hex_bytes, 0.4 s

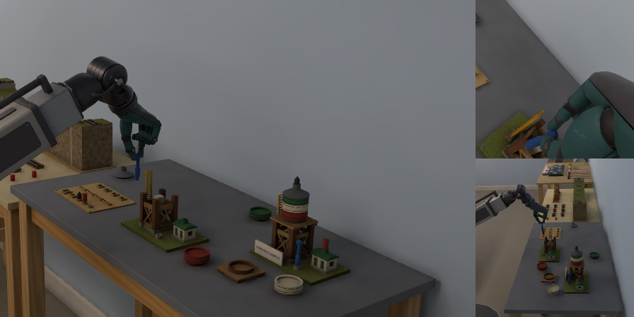R -212 485 1640, -1 100 0, 59 0 81, 0, tips 15 39 121, 16 62 122, 7 33 71, -8 29 64, -17 31 57. Base. Camera 678, 1 28 96, 100 -5 0

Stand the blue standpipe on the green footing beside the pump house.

47D781A2A800800800FFF800800800800800800800800800800800800800800800800800800
